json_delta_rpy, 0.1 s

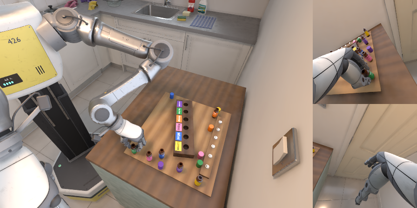R 661 -27 327, 0 0 -100, 100 0 0, 104, tips 9 -10 133, 25 112 135, 7 113 135, -11 113 131. L 518 217 56, 0 0 -100, -74 -67 0, 19, tips 15 -27 134, 25 -64 136, 7 -61 136, -11 -43 72. Base. Camera 843 67 699, -52 44 -73, 64 77 0

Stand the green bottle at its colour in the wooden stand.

{"left": {"grip": 0.03, "thumb": {"thumb_x": 0.3, "thumb_y": -5.0, "thumb_z": -0.9}, "index": {"index_x": 0.0, "index_y": 2.3, "index_z": -1.0}, "middle": {"middle_x": -0.4, "middle_y": -1.2, "middle_z": -1.1}, "ring": {"ring_x": 0.0, "ring_y": 0.0, "ring_z": -1.5}}}
